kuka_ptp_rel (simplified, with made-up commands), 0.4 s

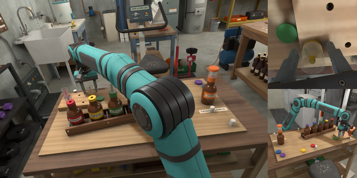R joints -45 25 72 0 84 23, 659 592 59, 0 0 -100, -36 93 0, 52. Camera -32 201 553, 81 18 -56, 15 -98 -8

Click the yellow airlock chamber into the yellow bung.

PTP_REL {A1 -0.02, A2 -0.16, A3 0.33, A4 -0.22, A5 -0.51, A6 0.06}
GRIP(12.4)
